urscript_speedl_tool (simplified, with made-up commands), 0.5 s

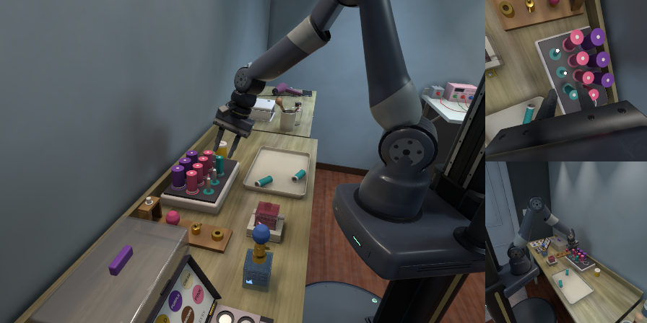R -43 394 791, -32 95 -7, -92 -29 26, 39. Base. Camera 1344, 2 48 88, 100 -4 0

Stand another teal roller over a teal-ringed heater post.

speedl(in_tool([-0.074, -0.108, -0.045, -0.08, 0.40, 0.56]), a=5)
rq_move(165)
set_base([0.000, 0.000, 0.000])
